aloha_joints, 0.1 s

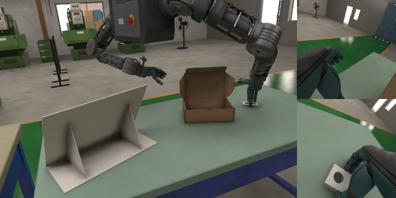R joints 54 36 -95 68 65 -19 7, 581 -180 14, 0 0 -100, 80 60 0, 59, tips 15 9 124, 21 82 125, 4 85 125, -12 84 121. L joints -32 46 -72 133 -83 -80 153, 165 94 186, 61 -48 -63, -68 -73 -9, 96, tips 15 25 115, 21 -119 116, 4 -119 117, -13 -120 114. Torso joints 506. Base. Camera -526 -903 521, 47 81 -35, 85 -52 -7
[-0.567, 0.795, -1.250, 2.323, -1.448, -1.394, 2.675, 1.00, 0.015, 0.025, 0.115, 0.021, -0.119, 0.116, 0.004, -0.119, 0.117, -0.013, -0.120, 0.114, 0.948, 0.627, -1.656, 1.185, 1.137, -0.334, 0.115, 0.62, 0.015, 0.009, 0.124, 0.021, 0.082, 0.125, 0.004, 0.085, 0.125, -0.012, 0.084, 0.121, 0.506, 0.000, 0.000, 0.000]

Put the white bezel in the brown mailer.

[-0.568, 0.795, -1.251, 2.324, -1.449, -1.394, 2.675, 1.00, 0.015, 0.025, 0.115, 0.021, -0.119, 0.116, 0.004, -0.119, 0.117, -0.013, -0.120, 0.114, 0.948, 0.629, -1.657, 1.191, 1.132, -0.348, 0.123, 0.53, 0.015, 0.014, 0.124, 0.021, 0.077, 0.125, 0.004, 0.081, 0.125, -0.012, 0.079, 0.121, 0.506, 0.000, 0.000, 0.000]
